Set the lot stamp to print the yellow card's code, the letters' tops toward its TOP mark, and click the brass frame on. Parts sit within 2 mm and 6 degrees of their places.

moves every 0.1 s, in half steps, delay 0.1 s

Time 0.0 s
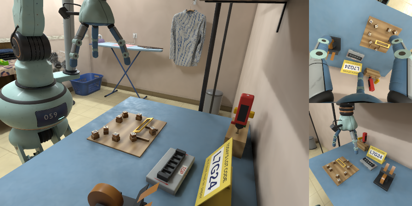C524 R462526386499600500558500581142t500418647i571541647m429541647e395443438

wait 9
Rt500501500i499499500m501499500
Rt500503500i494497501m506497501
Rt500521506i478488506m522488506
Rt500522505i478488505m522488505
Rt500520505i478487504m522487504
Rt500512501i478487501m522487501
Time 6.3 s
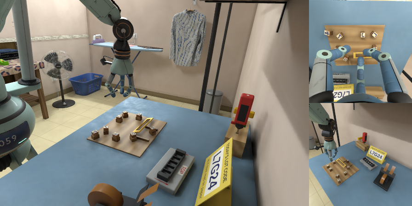C524 R470573439494599509583500556029t500464646i513508647m487508647e411458414

R512572576504514502500
R507564549503508501500
R504550523502504499500
R502530508
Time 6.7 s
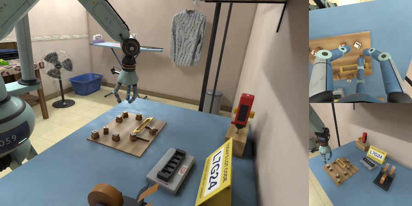C524 R472588453493599511588501548029t500464646i513508647m487508647e419467421

R501514502
R500506500
hold
hold
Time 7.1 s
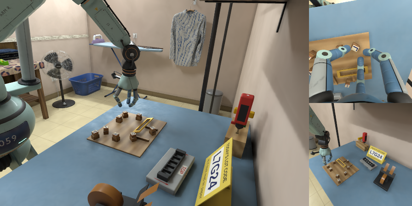C524 R472591454493599512588500547029t500464646i513508647m487508647e420468421

hold
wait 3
R500506496
R500512493
R500522493502498499500
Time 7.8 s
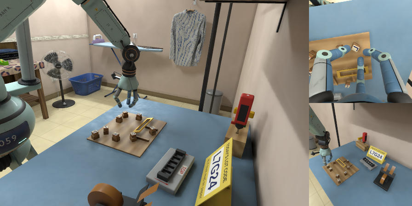C524 R472592453493599512588500548029t500464646i513508647m487508647e420468421

R500530496
R499534498
R500532500
R500524500
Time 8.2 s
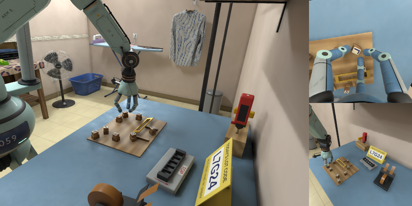C524 R472599452494599512588500548029t500464646i513508647m487508647e423472421

R500514500
R500506500
hold
hold
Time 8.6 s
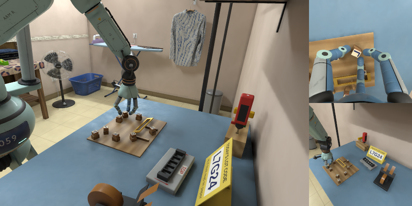C524 R472601452494599512588499548029t500464646i513508647m487508647e424473422

hold
Rt500507500i496497500m504497500
hold
Rt500507500
Rt500507500i496498499m504498499
hold
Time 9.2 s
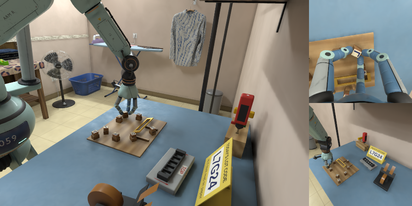C524 R472601452494599512588499548018t500471647i510505647m490506647e424473422

Rt500508500i497498499m505497499
Rt500509499i496497499m504496499
Rt500510498i497496500m503495499
Rt500511496i497495499m504493497
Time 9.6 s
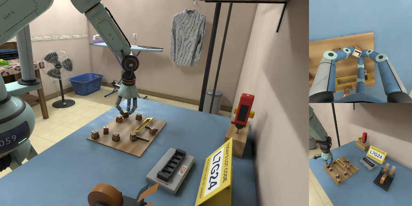C524 R472601452494599512588499548015t500474648i508506648m492507648e424473422

Rt500510496i496493498m505491496
Rt500508496i496492496m505490495
hold
hold
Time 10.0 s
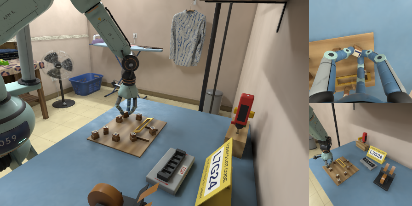C524 R472601452494599512588499548014t500473648i507504647m491505648e424473422

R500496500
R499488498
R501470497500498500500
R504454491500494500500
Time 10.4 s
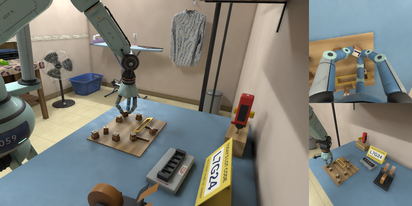C524 R472598452494599512587499549014t500473647i507504647m492504647e423471421

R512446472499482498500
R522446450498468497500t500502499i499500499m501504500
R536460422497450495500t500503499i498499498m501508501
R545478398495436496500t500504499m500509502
